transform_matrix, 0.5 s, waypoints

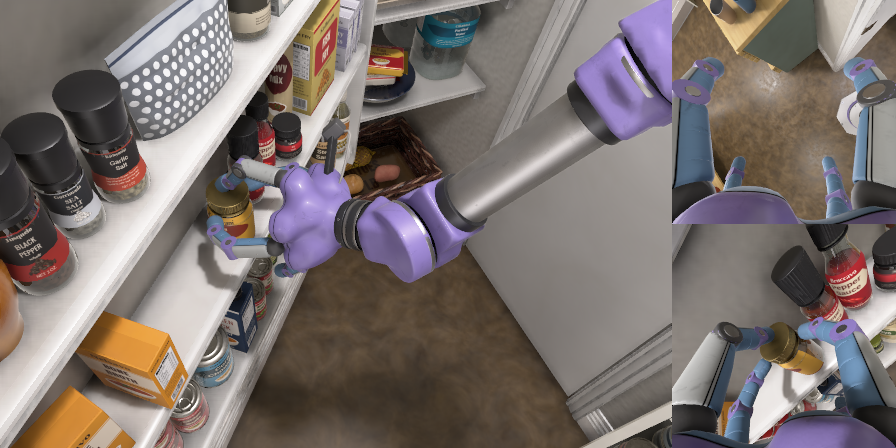R 705 -436 1020, 91 4 -41, -41 -1 -91, 150, tips 0 -32 180, 39 0 180, 0 138 162, -41 0 180. L 351 371 1310, 41 15 -90, 33 -94 -1, 195, tips 0 110 179, 110 0 179, 0 -110 179, -110 0 179. Camera 396 -112 1590, 25 -53 -81, -85 -52 7
right matrix: 0.038 -0.412 0.910 0.705 -0.999 -0.014 0.035 -0.436 -0.002 -0.911 -0.412 1.020; gripper: 0.150; thumb: 0.000 -0.032 0.180; index: 0.039 0.000 0.180; middle: 0.000 0.138 0.162; ring: -0.041 0.000 0.180
left matrix: 0.852 0.328 0.409 0.351 0.292 -0.945 0.149 0.371 0.435 -0.007 -0.900 1.310; gripper: 0.195; thumb: 0.000 0.110 0.179; index: 0.110 0.000 0.179; middle: 0.000 -0.110 0.179; ring: -0.110 0.000 0.179

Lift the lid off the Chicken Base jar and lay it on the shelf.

right matrix: 0.039 -0.401 0.915 0.713 -0.999 -0.018 0.034 -0.435 0.003 -0.916 -0.401 1.033; gripper: 0.147; thumb: 0.000 -0.028 0.178; index: 0.041 0.000 0.179; middle: 0.000 0.139 0.161; ring: -0.042 0.000 0.179
